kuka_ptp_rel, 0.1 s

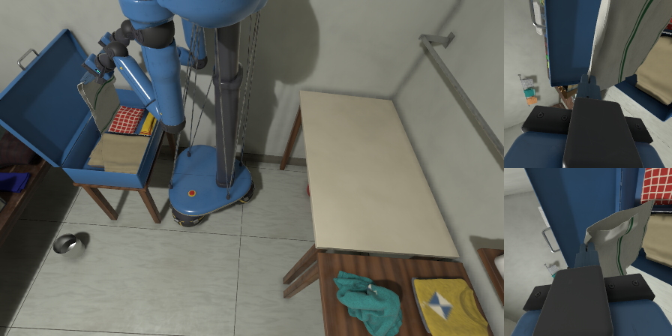R joints -24 -12 140 -19 -81 109, 467 -120 510, 78 0 -63, -63 0 -78, 2. L joints -38 -6 135 -29 -85 -61, 468 48 511, 78 0 -63, -63 0 -78, 2. Torso joints 680. Base. Camera -172 941 1215, -7 -58 -81, -99 -2 10

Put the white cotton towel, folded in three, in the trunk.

R: PTP_REL {A1 2.19, A2 -0.59, A3 0.38, A4 1.84, A5 -0.09, A6 -1.79}
R: GRIP(0.0)
L: PTP_REL {A1 -0.93, A2 0.90, A3 -0.92, A4 0.27, A5 -1.21, A6 0.23}
L: GRIP(0.0)
